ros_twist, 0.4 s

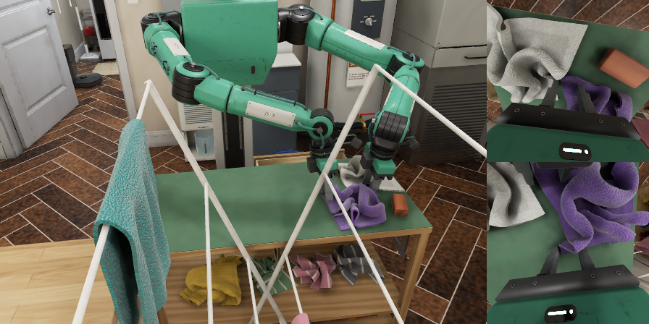R 620 224 861, 15 12 -98, 99 -2 15, 38. L 615 349 866, -15 -9 -98, 99 -2 -15, 38. Base. Camera 1498 -81 1531, -85 7 -53, 10 99 -4

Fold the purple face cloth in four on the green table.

right_twist: {linear: {x: 0.000, y: 0.002, z: -0.007}, angular: {x: 0.00, y: 0.00, z: 0.00}}
right_gripper: {position: 0.038}
left_twist: {linear: {x: 0.000, y: 0.000, z: -0.006}, angular: {x: 0.00, y: 0.00, z: 0.00}}
left_gripper: {position: 0.038}
cmd_vel: {linear: {x: 0.000, y: 0.000}, angular: {z: 0.000}}
